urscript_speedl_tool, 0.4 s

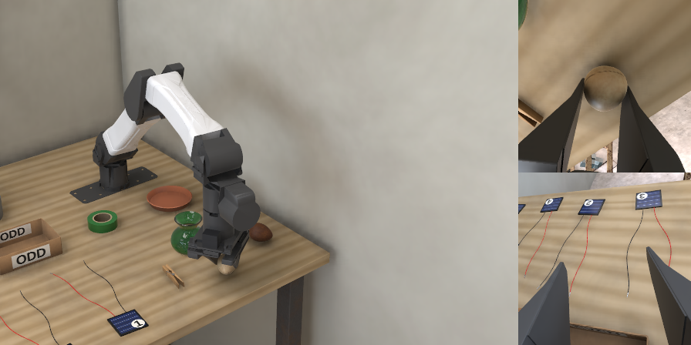R -660 840 1144, 81 37 -45, -51 7 -86, 75. L -48 933 1380, 0 100 0, 95 0 -30, 36. Camera 962, 1 47 88, 100 -1 0

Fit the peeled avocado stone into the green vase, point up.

speedl(in_tool([0.000, 0.000, 0.000, 0.00, 0.00, 0.00]), a=5) # right
rq_move(0) # right
speedl(in_tool([0.008, -0.008, 0.005, 0.02, -0.01, 1.11]), a=5) # left
rq_move(138) # left
